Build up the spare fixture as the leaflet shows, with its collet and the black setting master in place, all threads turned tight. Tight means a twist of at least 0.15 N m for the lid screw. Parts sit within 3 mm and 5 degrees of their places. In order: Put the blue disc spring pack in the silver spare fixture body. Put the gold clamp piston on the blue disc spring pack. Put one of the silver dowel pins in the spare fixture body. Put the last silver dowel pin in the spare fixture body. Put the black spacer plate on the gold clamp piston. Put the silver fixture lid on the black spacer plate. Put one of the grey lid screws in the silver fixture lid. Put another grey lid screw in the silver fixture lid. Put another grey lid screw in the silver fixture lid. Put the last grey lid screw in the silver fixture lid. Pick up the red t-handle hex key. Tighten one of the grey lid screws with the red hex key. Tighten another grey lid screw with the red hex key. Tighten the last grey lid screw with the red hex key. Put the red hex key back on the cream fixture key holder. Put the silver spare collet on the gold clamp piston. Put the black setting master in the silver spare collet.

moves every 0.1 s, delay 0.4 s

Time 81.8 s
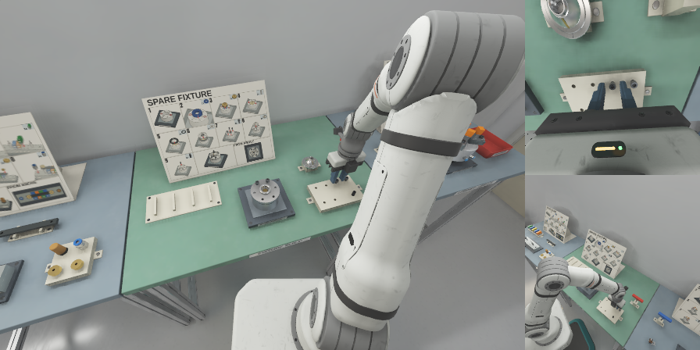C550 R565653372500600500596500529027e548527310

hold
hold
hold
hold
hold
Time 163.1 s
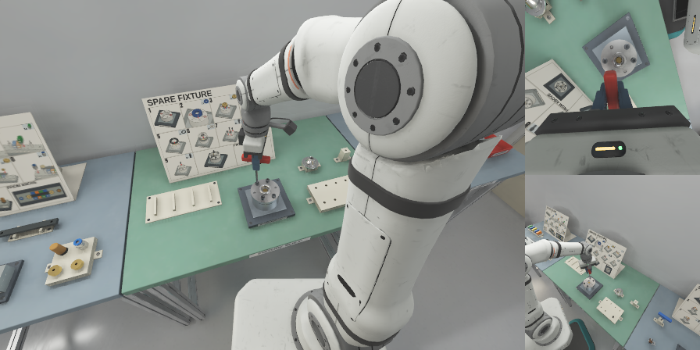C550 R494620360500600500495500400017e526517285

R499500500500440500500
R499500501500440500500
R499499500500439500500
R499500500500439500500
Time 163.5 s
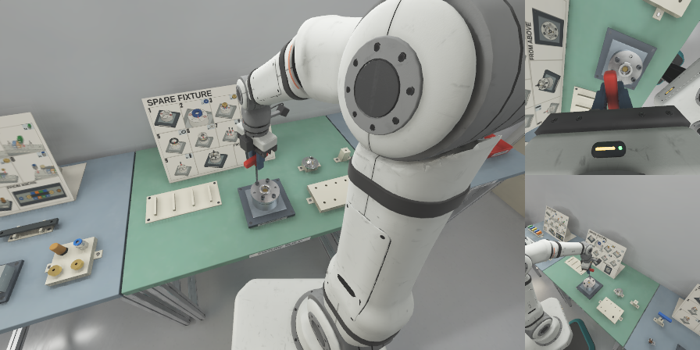C550 R494620360500600500575500434017e526517285

R499500499500440500500
R499500499500440500500
R499499499500439500500
R500499499500439500500
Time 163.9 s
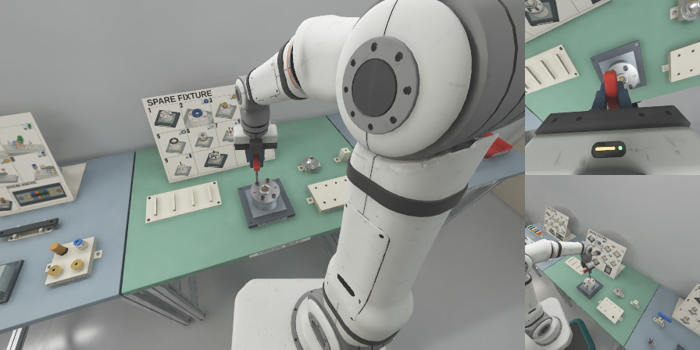C550 R494620360500600500599500516017e526517285

R500500499500440500500
R500500499500440500500
R500500499500439500500
R501499499500439500500
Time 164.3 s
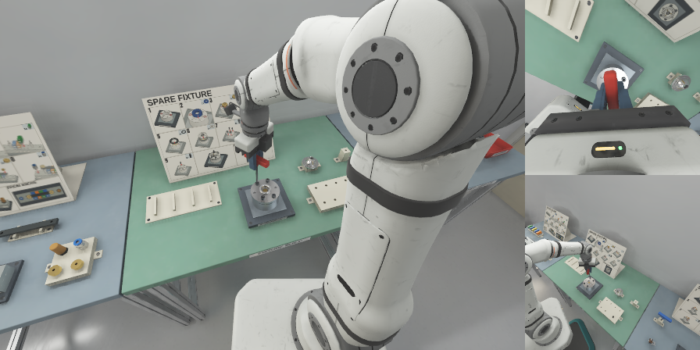C550 R493620360500600500549500587017e526517285

R501499499500440500500
R501500499500442500500
R501501500500447501500
R501503500500467501500
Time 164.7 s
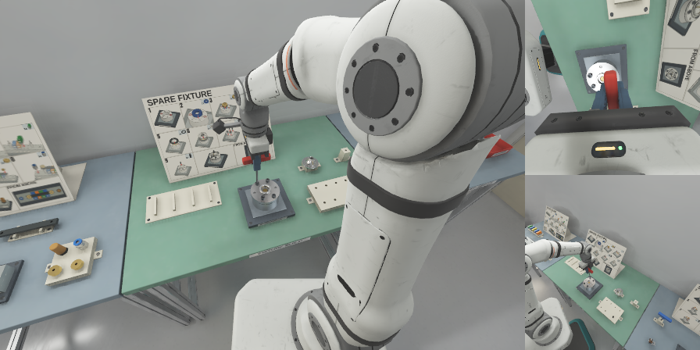C550 R493620359500600500463500593017e526517285

R500505500500488500500
hold
R500501500
hold
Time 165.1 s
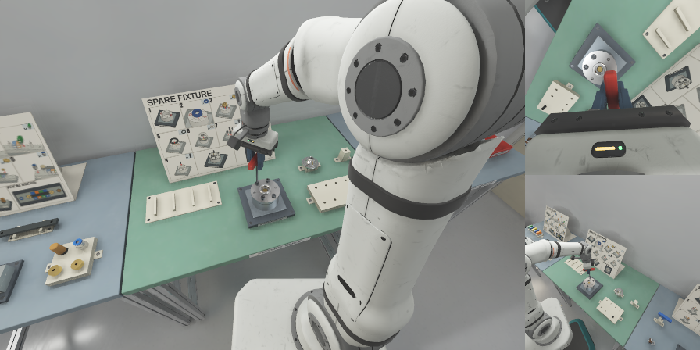C550 R494621359500600500408500538017e526517285

hold
R500500500500524500500
R499500500500549500500
R499500501500559500500
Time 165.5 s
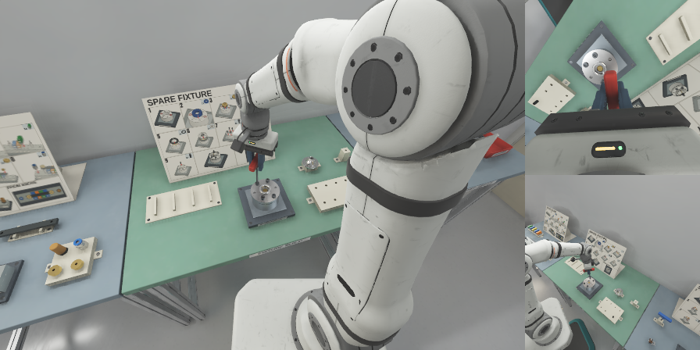C550 R494622359500600500406500534017e526517285

R499500501499559499500
R500500501499560500500
R500500500500560500500
R500500500500560500500
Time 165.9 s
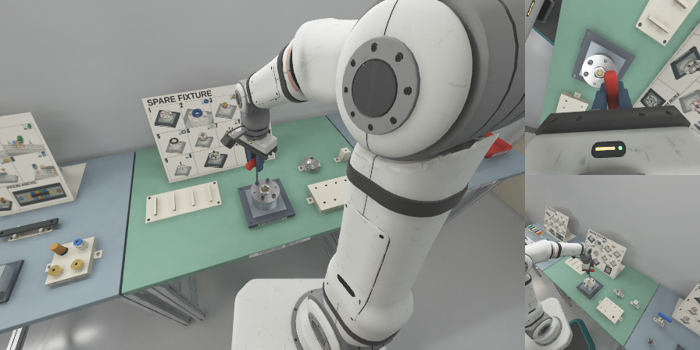C550 R494622359500600501431500572017e526517285

R500500500500560499500
R500500501499560499500
R501500500499560500500
R501500500500560500500
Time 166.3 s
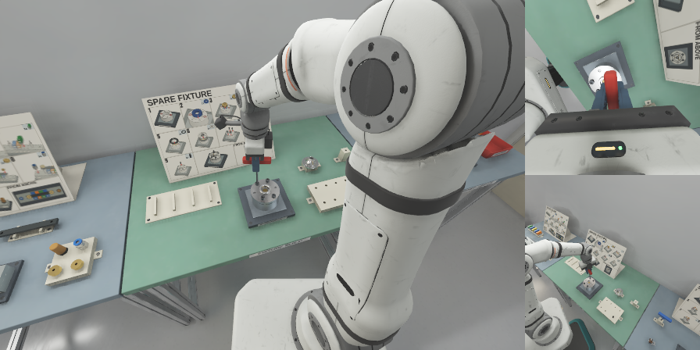C550 R494622360500600500512500599017e525517286

R501500500500560500500
R501500500500560500500
R501500500499561500500
R501500499500561500500
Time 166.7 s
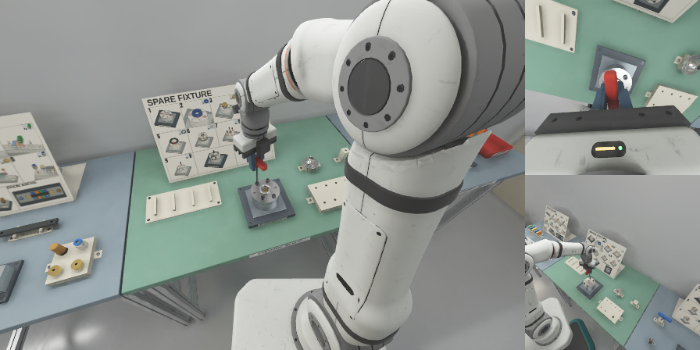C550 R494622360500600500584500554017e525518286

R501500499500560499500
R500500499500560500500
R500500499499560500500
R500500499500560500500
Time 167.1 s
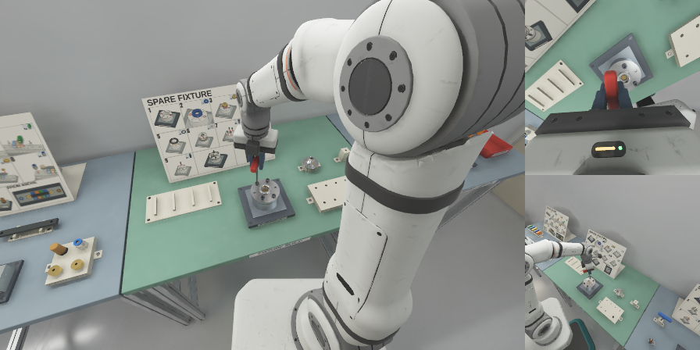C550 R494622360500600500595500468017e525518286

R500500499500560500500
R500500499500560500500
R500500499500560500500
R499500499500560500500
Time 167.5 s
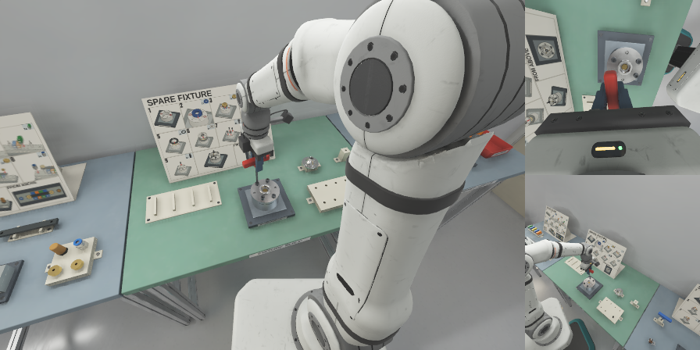C550 R494622360500600500535500406017e525517286

R499500499500556500500
R499497499500536500500
R500494499500509500500
R500494500500477500500
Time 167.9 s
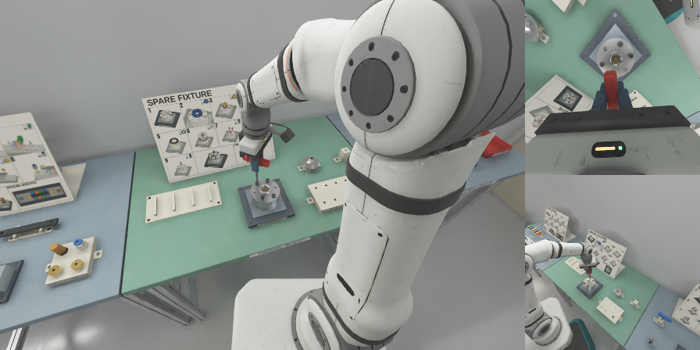C550 R494622359500600500450500414017e526517286

R501497501500453501500
R500500502500442501500
R500500501500440501500
R500499500500440500500
